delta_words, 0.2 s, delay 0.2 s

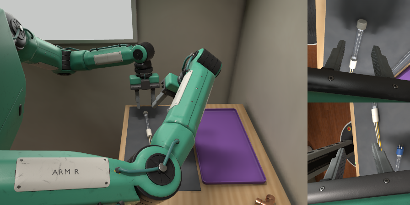R 26 519 709, -54 82 18, 84 53 11, 46. L -36 628 874, 3 97 -25, 99 0 13, 47. Camera 695, 0 58 82, 100 1 0

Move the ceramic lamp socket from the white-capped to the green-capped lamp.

L right 1 down 43 near 3 tipnear 1
